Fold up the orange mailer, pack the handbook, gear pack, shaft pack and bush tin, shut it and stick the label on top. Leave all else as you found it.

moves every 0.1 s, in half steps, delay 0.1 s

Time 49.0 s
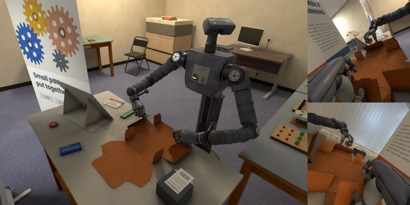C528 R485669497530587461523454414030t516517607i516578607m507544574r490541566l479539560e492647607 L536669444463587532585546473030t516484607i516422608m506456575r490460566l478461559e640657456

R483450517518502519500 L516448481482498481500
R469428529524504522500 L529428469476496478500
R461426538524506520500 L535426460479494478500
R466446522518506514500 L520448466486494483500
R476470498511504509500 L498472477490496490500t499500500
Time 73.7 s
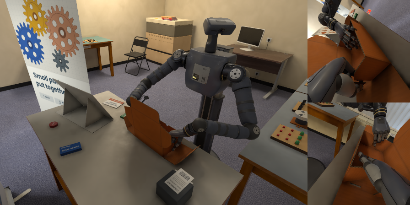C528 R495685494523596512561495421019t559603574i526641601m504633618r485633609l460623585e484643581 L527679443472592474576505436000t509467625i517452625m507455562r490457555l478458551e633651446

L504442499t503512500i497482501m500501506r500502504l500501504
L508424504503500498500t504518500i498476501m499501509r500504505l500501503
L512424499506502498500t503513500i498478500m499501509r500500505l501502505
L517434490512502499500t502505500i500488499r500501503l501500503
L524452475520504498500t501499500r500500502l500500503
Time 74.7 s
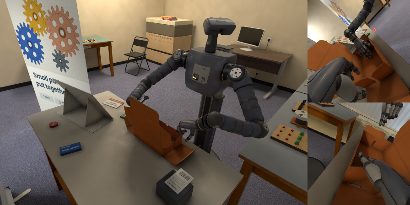C528 R495685494523597512561495421020t559603574i526641601m504633618r485629611l460623585e484643581 L539653436474596506572524435026t515482624i515425626m506457573r490460563l478460558e636640437

L524486465526506499500r500500502
L515492477519504499500l500501501
L505498486
L498502494503500498500
hold
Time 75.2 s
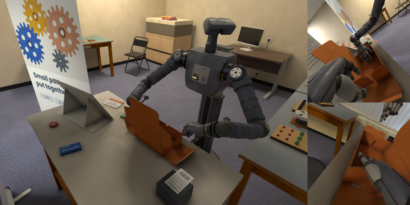C528 R495685494523597512561495421020t559603574i526641601m504633618r485629611l460623585e484643581 L545649430475594523570534438026t515482624i515425626m506456574r490460566l479461560e636638436

hold
L498502497500500500500
hold
Lt500501500i500498500
Lt500507501i501491501m500500510r500500503l501500501
Lt500518501i502484501m499491531r499498527l501502514
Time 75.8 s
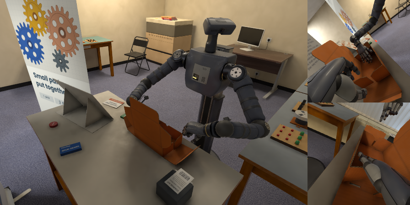C528 R494685494523597512561495421020t559603574i526641600m504633618r485629611l460623585e484643581 L545649430475594523570534438026t515482624i515424626m506456574r490460566l479461560e636638436

Lt501526499i505474499m498463547r496473551l499490538
Lt501523498i505481499m498440539r497446551l494458546
Li504488498m499447519r497437528l492438529
Lt500506499i501495499r501464507l494449506
Lm500490499r501483498l499474494
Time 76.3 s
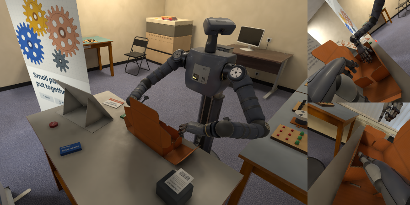C528 R494685494523597512561495421020t559603574i526641600m504633618r485629611l460623585e484643581 L545649430475594523570534438095t515510624i521397625m504403626r487412624l474425610e636638436

Lr501493498l500490495
L496510495504500502500l500494497
R501526504511500495500 L500520493507500507500l499494497
R501526504513500493500 L505536489511500512500
R501526504513500491500 L508552487517500520500
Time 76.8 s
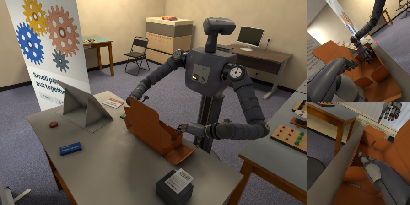C528 R495685494524596513561495421020t559603574i526641600m504633618r485629611l460623585e484643581 L545651430473593526569537438096t515512623i521396625m504394625r488394621l472397603e636640437

R501526504 L508560487522500524500
R500526503 L504560492522500524500
R500526503511500495500 L498554497522500524500
L492550503522500524500
L489546508520500520500
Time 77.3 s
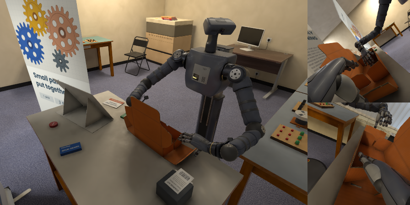C528 R495685494525596514561496421019t558603574i526641600m504633618r485629611l460623585e484643580 L547664429455579541559561448096t515512623i521396625m504394625r488394621l472396602e637649445

L484544512516498516500
L482536513511500512500
L484526512509500509500
L479516512
L472510520
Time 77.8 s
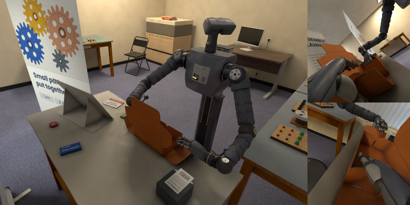C528 R495685494525596515561496421019t558603574i526641600m504633618r485629611l460623585e484643580 L543673433444565551549576457096t515512623i521396625m504394625r488394621l472396602e632655452

L470508524t500501500
L472506525
L477498519t500501500
L482486513
R497526502 L483474510t501496501
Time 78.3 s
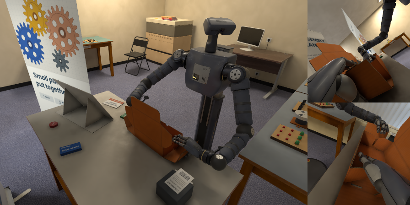C528 R495685494525596515561496421019t558603574i526641600m504633618r485629611l460623585e484643580 L538673438444565551549576457096t514515622i521396625m504394625r488394621l472396602e630657454

L481468511t502494502
L481466514502500503500t502493503
L479466515t502494502
L476468518505500504500t501493502
L472472520505500504500
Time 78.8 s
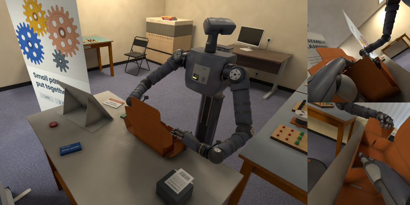C528 R495685494525596515561496421019t558603574i526641600m504633618r485629611l460623585e484643580 L535665441443564551548577458096t515515622i521396625m504394625r488394621l472396602e630657454

L472478523
L472484523t500496502
L474488521
L474492521
L479496515t500497501
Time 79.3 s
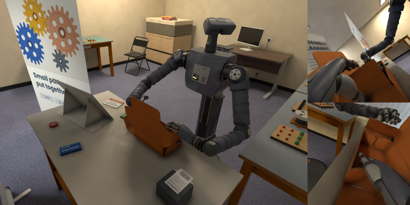C528 R495685494525596515561496421019t558603574i526641600m504633618r485629611l460623585e484643580 L528658448442562553547578459096t515511623i521396625m504394625r488394621l472396602e627659455

Rm499500500
hold
hold
Li501497499m500512501r499509501l500508504
Li501510503m500515501r499514503l497512506
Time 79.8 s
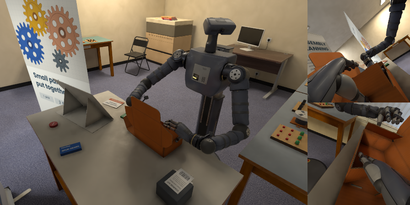C528 R495685494525596515561496421019t558603574i526641600m504633618r485629611l460623585e484643580 L526657450442562553547578459096t515512623i521396625m504394625r488394621l472396602e626659456

Li503514504m499514501r497515502l496513506
Li503515504m498508503r497515501l497513504
Li501515502m499507502r498514500l498513504
Li500515502m499508502r499512500l499513503
Li499515501m500511501r501510500l499513502
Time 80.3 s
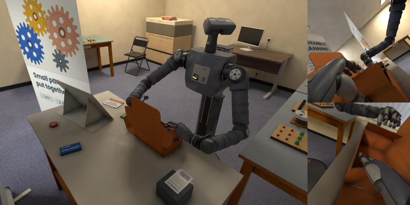C528 R495685494525596515561496421020t558603574i526642600m504633618r485629611l460623585e484643580 L526657450442562553547578459085t515511623i524413629m502411628r484415624l468415610e626659456

Li499515499m500510500r501510500l500513501
Li498515499m501511500r501509500l501510500
Li499513498m501511499r501509500l502508500
Li499509498m501511499r501509499l503506499
Li500503499m501511498r502510499l502505499
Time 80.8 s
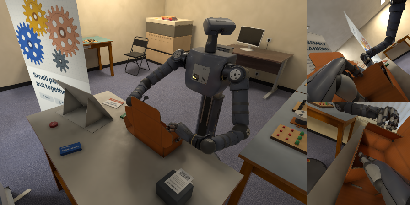C528 R495685494525596515561496421020t558603574i526642599m504633618r485629611l460623585e484643580 L526657450442562553547578459064t515511623i522437628m503427629r485431624l468433612e626659456

L494502499499500498500i500503499m500511498r502510498l502503499
L490506507487500492500i500504499m500510498r501508499l502504499
L487510512473498487500i500504498m500508498l502504499
L486512515468496483500e515482477
L488514514468496483500i499501499l501502499
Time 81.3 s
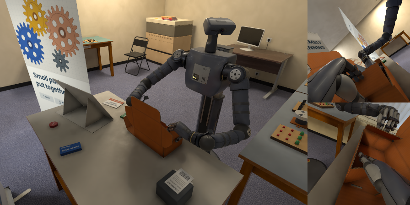C528 R495685494525596515561496421020t558603574i526642599m504633618r485629611l460623585e484643580 L526658451445570546551571452053t515511623i521444626m504444626r487444622l471440611e627658454

L488518514468498483500i499503499l501502499
L487522512468498483500i499503499
L487524509468496483500
L489526508468494483500
L489526505468492486500i501500501
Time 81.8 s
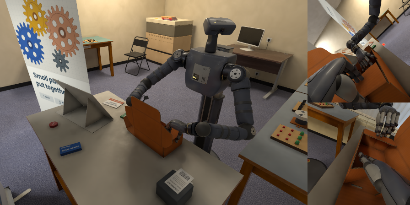C528 R495685494525596515561496421020t558603574i526642599m504633618r485629611l460623585e484643580 L524663454457588519562545435050t515511623i520447625m504446625r487445622l473443610e629653448

L490530500467492489500
L493542493466492495500
L498552487466492500500i500497500
L503552480466492505500i500494501
Rm501500500 L507544475469494508500i499494501
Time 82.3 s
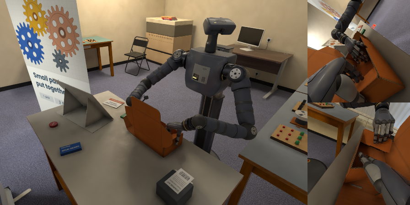C528 R495685494526596515561496421020t558603574i526642599m504633617r485629611l460623585e484643580 L523672453463592487570519431048t515509624i521447626m504446625r487445622l473443610e630652448

L503526480480496507500i499496500
L500512490i499502499
Lm501501500
Li500503499
Lt500496500i501502499m500501500r500504500l500503500
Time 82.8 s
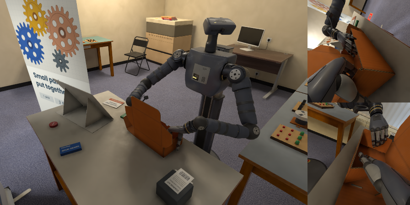C528 R495685494526595515561496421020t558603574i526642599m504633618r485629611l460623585e484643580 L524677450459587473571511431051t515509624i520441626m504445625r487445622l473443610e635653450

L497512492494500505500t500494501l500504500
L497520490484498512500t500494500
L501524487481498514500t500499500i500501500
L502524486482498516500t500491501i499506498m500504498
L501524484485496511500t501478501i499513495m501508496r501504498
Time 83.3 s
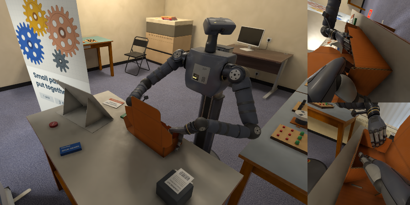C528 R495685495526595515561496421020t558603574i526642599m504633618r485629611l460623585e484643580 L524678449455582466571510430044t515503625i521442625m504445626r487448622l472447610e639654452

L500522483487494502500t501465500i499519492m501511495r501505498
L500518483488492497500t501473499m501510495r501507497
L501514484489488491500t502471491i498521493m501516495r501506497l500504500
L499510486491486491500t502474490i497520493m501514496r501506497
L499508486493488493500r501506497
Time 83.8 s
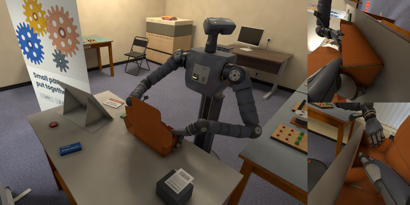C528 R495685494526595515561496421020t558603574i526642599m504633618r485629611l460623585e484643580 L526681446454576454573504432009t515475625i521452623m504451623r488451621l472448610e641656455

L499508488t503479492i498515493
Li498516492m502512494r501507497
L496516488
L498524487t504479493i498515492m502511494r501506497l501502499
L499530488
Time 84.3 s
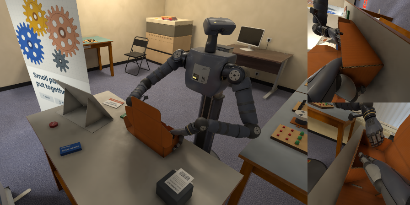C528 R495685494526595515561496421020t558603574i526642599m504633618r485629611l460623585e484643580 L526681446456576452575502434004t514473623i521455624m504454625r487452621l472451610e641657456

L499536488t503477492i498515492m500509495r501503499
L499544488495492496500
L499550488
L499552488
hold
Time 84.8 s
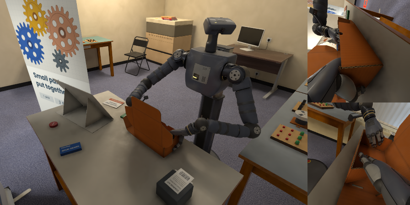C528 R495685495526595516561496421019t557604574i526642599m504633618r485629611l460623585e484642579 L526681446455576452575502434004t514473623i521456624m507454624r487453621l472452609e640657456

hold
R497524502 L499548488501502504500
L497544490507512513500
L497542490511518519500e528482487
R500522500 L497542490515520524500m499505497e530478483
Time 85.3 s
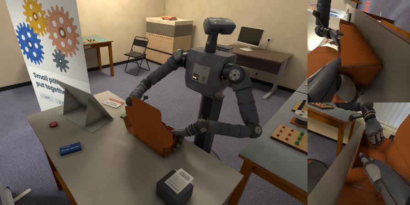C528 R495685495527595516561496421019t556604574i526642599m504633618r485629611l460623585e484642579 L525682446452576457572506431004t513477623i520459622m506457623r488455620l473453609e642655453

L499546488510518520500
L500554490
hold
L502558486510502510500
hold
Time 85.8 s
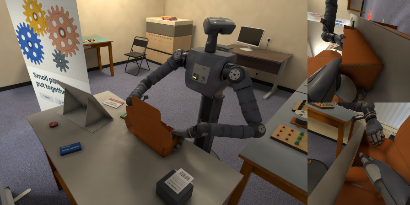C528 R495685495526595516561496421019t556604574i526642599m504633618r485629611l460623585e484643580 L524681447443574464564512425006t514483624i520463620m505461621r488456620l473453609e643652450

hold
L503562483t503467491
L503564483
hold
L503566483
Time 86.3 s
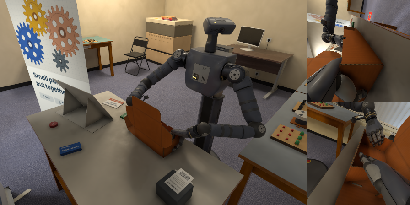C528 R495685495526595516561496421019t556604574i526642599m504633618r485629611l460623585e484643579 L524681447443574464563513424006t515484624i519464619m505462620r488456620l473453609e643652450

hold
hold
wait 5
L503568483
hold
hold
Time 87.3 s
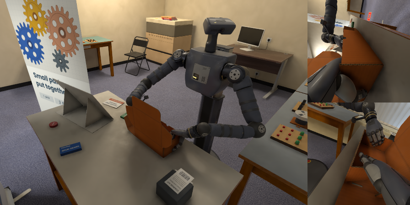C528 R496685495526595516561496421019t556604574i526642599m504633618r485629611l460623585e484643579 L524681447443574464563512423006t515484624i519464619m505462620r488456620l473453609e643652450

hold
hold
hold
L503570483
hold
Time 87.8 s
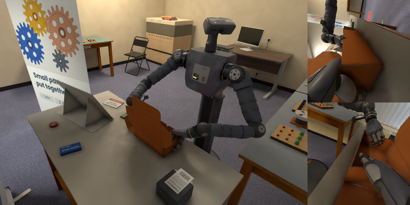C528 R496685495526595516561496421019t556604574i526642599m504633618r485629611l460623585e484643579 L524681447442574464563512423006t515484624i519464619m505462620r488456620l473453609e643651450

Li499505497
hold
hold
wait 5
L503550483509492506500
L502532486507488503500
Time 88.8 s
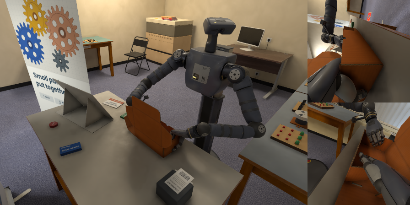C528 R496685495526595516561496421019t556604574i526642599m504633618r485629611l460623585e484643580 L524681447443574464563511424005t515483623i520464620m505462620r488456620l473453609e643651450

L499518488502488503500i499507496
L497508492497492502500
L496506498490496497500t505474492i498512493r501502499
L496508495489490495500
L498508494491488494500
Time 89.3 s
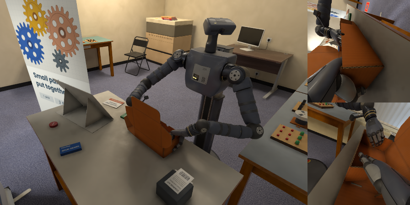C528 R495685494526595516561497421020t557603574i526642599m504633618r485629611l460623585e484643580 L526681445453576455573505431004t514476623i520458623m503456623r488454620l473453609e642654452

L499506491491488494500t504476493i498514492m502508496
R498522504506498495500 L497508490491488494500
L497512490494490495500
L496520491t503478493i498516491m501510495
L496526491
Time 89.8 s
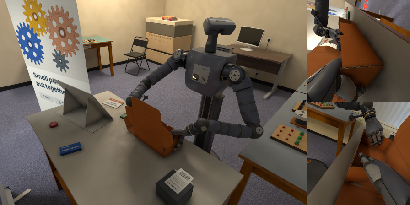C528 R495685495526595516561496421020t557604574i526642599m505634617r485629611l460623585e484642580 L526681445454576453574503433004t514475623i521457623m504455624r488453621l473452609e642654453

L496532491
R498524501 L496538491t503476492i498514492m500507496r500502499
L496544491
L496550491
L496552491
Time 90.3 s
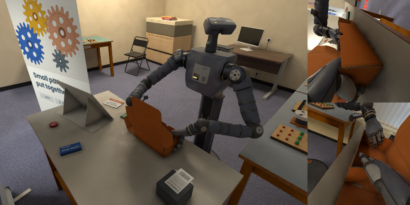C528 R495685495526595516561497421019t557604574i526642599m505634617r485629611l460623585e484642579 L526681445454575453574503433004t514474623i521457623m506455624r488453620l473452609e642654453

hold
L496552491
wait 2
L494548492500500503500
L494544495505508511500
L494542495510514517500e523486491
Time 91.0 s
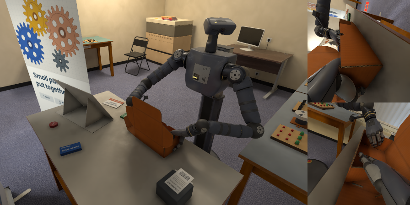C528 R495685495527595516561497421019t556604574i526642599m505634617r485629611l460623585e484642579 L526682446452576456572506431004t513476623i520458622m506457623r488454620l473453609e642653452

L494542492514520522500e523480484
L496546488510516520500i499509495e519484489
L499552491m500502499e513492498
L499556491
hold
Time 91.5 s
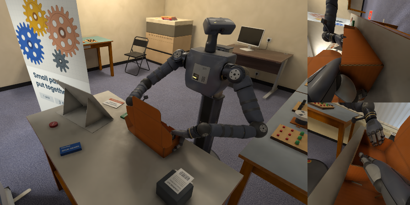C528 R495685495526595516561496421019t556604574i526642599m505634617r485629611l460623585e484643579 L525681447443574464565513425006t515483623i520464620m505461620r488455620l473453609e644650448

hold
L499560488
L499564488
hold
Lt503466491
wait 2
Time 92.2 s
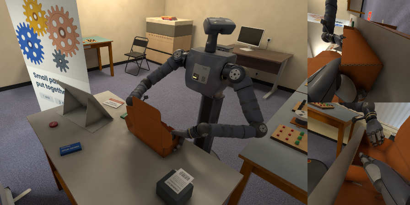C528 R495685495526595516561496421019t556604574i526642599m505634617r485629611l460623585e484643579 L525681447443574464564512424006t515484623i519464619m505462620r488455620l473453609e644650448

hold
L501566487
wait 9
L501568487
hold
hold
hold
hold
hold
hold
hold
hold
Li501494502m500497499r501504496
Lr501506496
Lm500498499r501505495
Lm500501497r501504496
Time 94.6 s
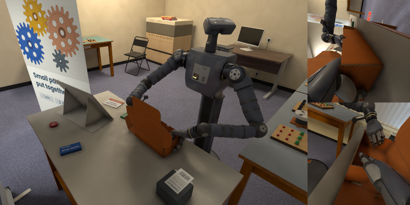C528 R495685495526595516561496421019t556604574i526642599m505634617r485629611l460623585e484643579 L525681447442574464563512424009t515484623i520461621m505460619r489459617l473453609e644650448

Li500499501m500502496r501503496
Lm500502496r501504496
Lm500502496r501504495
Lm500503496
Lm500503495
Lm500504494
Lm501505494
hold
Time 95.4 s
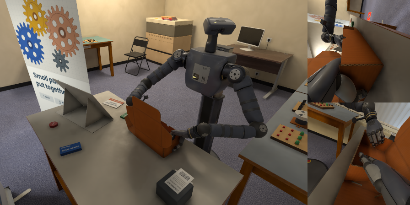C528 R495685495526595516561496421019t556604574i526642599m505634617r485629611l460623585e484643579 L525681447443574464563512423009t515484623i520458622m505462612r490462612l473453609e644650448

Lt499490499m500504495
Lt496505500m500505494
Lt496506500
Lt497505500m500504495
Lt500502500
Lt502500500
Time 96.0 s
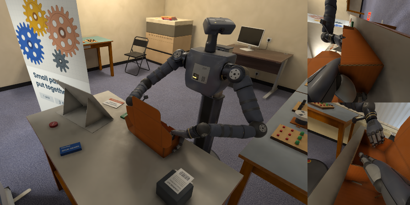C528 R495685496526595516561496421019t556604574i526642599m505634617r485629611l460623585e484643579 L524681447443574464563512423014t511490623i520458622m505464609r490463610l473453609e643649447

Lt504495499
R496506488502500499500 L496510488502500499500e500500500
hold
Lt500500501
Lt500498500
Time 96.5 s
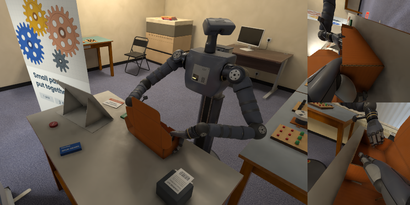C528 R495685493527595516561496421020t557603574i526642599m505634617r485629611l460623585e484643580 L524682445447577465564510424011t515487623i520458622m505463609r490463610l473453609e642649446

R500508507 L498506504t500494499
hold
R498510501 Lt500492498r500502498
hold
R500510503
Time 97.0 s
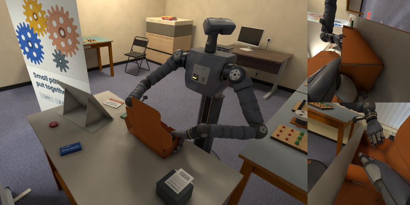C528 R495685494527595516561496421020t557604574i526642599m505634617r485629611l460623585e484642579 L524681445445576465564511424011t516487623i520458622m505464608r490464610l473453609e643649447

R503518500504502499500
R506530501507502500500
R504530502507500500500 L496504498501502512500
Rr500500501 L495498489502502520500
R501530504m499499500r500499501 L490496480501500519500
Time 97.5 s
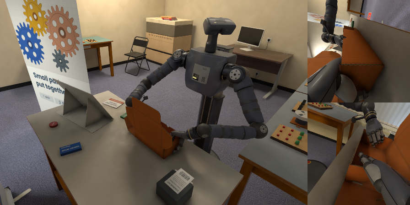C528 R495685494528595517560497420019t557604574i526642599m505634617r485629611l460623585e484642578 L524681445442574466563514424011t517487623i520458622m505464608r490464610l473453609e643648447

L485498472
Rr501497502 L483498470499500506500t496502500
R504530505m499499501r501497502 L486498473498498504500t494504501
Rr501496502 L489498481t494506501
Lt496504500
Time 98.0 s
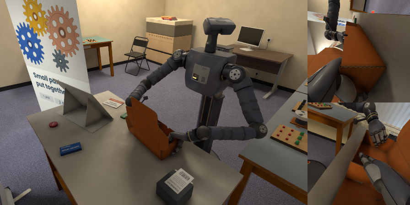C528 R495685493528595516560496420019t556604574i526642599m503633617r485629612l460623585e484643578 L521680441440572465563516424015t514490624i520458622m505462609r490462611l473453609e642648446

L495500486t498498499
Lt500493499
Lt502491500i501493503m500495506r499493506l499497500
R501530509 L496502488496494501500t504481499i500499500m499483514r498486510l499496500
L498504487496492498500t504472496i499507496m499487512r498489507
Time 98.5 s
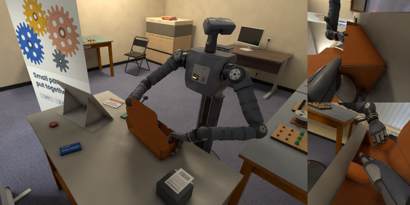C528 R495685493528595516560496420019t556604574i526642599m503633618r486627612l460623585e484643578 L521680440439571465563516424013t513485623i521455624m505460613r489458614l473451609e642648446

L498510494t504468492i498513493m499493506r499495503
L496514498500502500500m500501500
L494520502502506503500t504469490i498513494m501508499l500502500
L492526503506508505500t504468490m501509499
L492532503507510507500t505467489
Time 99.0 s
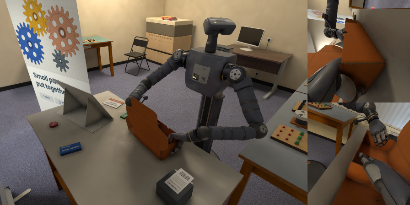C528 R495685493528595516560496420019t556604574i526642599m503633618r486627612l460623585e484643578 L522680438441571462566515426007t514476623i521458622m505451622r488450620l472449609e642648446

L492538503506512508500t505467489l501501500
L491542501
L493544500l501501500
R500530503
hold
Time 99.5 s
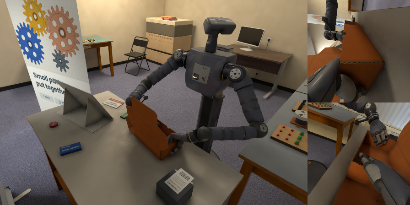C528 R495685494528595516560496420019t556604574i526642599m503633618r486627612l460623585e485643578 L521680439438570463562514423005t514478624i520460622m505456622r488450620l473451609e642647445

Ll500501500
hold
hold
Rm502500500r499503499 L501530494507506500500t502479495i499506496m500501499
R500528503m503500500r498503499 L509514489500510490500t500496500i500501500m500501500
R502514503m504500500 L512502489508506484500t500502500i500501500m500499500r500499500l500498500
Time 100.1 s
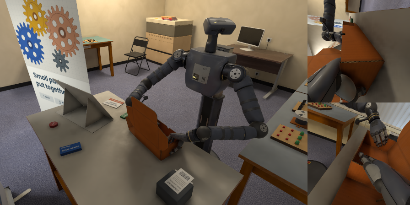C528 R495685494528595516560496420019t556604574i526642599m504633617r486629612l460623585e485643578 L522680438441572462561508421005t514476624i520457623m505455622r488450620l473452609e641646444

R508494504m502500500r497501499 L513494493519502479500t500506500i500501499m500499499r500497500l500497500
R512466503m499500500r498499500 L510494497519500474500t500507500i500501499m500498499r500495500l499496500
R514438505r500498501 L508492504519498472500t500506500i500494501m501491501r500491500l499493500
R510424507500500500500m498500500r502499501 L505492511517498468500t501510500i501471502m500477503r500486501l499480501
R507440507 L503496508513498473500t501514500i501464503m500474502r500477502l499475501
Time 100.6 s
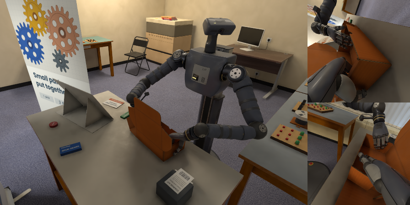C528 R497676495527594519561498420019t556604575i526642599m505633617r483629611l460623585e483641579 L525679438462589474564504423017t514483624i521453624m506449623r488443620l472446609e636642439

R501470504 L500500503507500485500t501519500i500466501m499468501r500472502l500473501
Lt501518501i499471500m499469501r500471500l501472496
Lt500516500i499480500m499476501r500477500
R501500502 Lt500510499m499484500r500484500l501487495
R500494500 L500498500500500497500t500502499i500493499r500492500l500494497
